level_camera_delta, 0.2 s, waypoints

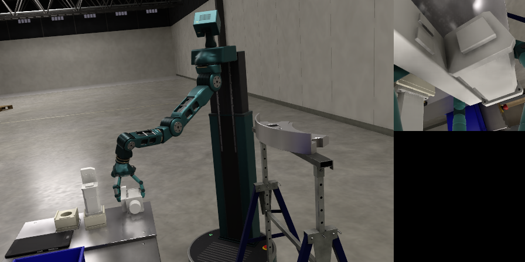R -364 580 1455, 7 93 -37, 65 -32 -69, 98, tips 0 -52 153, 60 35 152, -43 25 152. Camera 665, -2 21 98, 100 10 0

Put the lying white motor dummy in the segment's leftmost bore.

R501499501500500500485t500514498i459477495m526485494
